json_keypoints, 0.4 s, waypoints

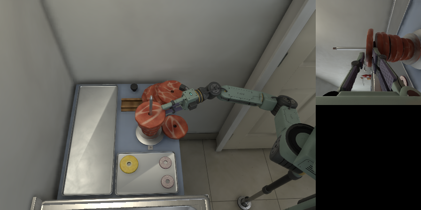R 714 114 178, 38 92 3, 1 3 -100, 21. Base. Camera 388 591 1089, 33 -43 -84, -75 -66 4
{"arm": {"points": [668.3, 2.9, 174.5, 713.7, 113.2, 198.9, 714.1, 114.4, 157.8]}, "base": [0.0, 0.0, 0.000]}

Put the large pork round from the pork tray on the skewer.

{"arm": {"points": [666.1, -2.9, 175.5, 711.5, 107.4, 199.9, 711.8, 108.7, 158.4]}, "base": [-0.1, -0.2, 0.000]}
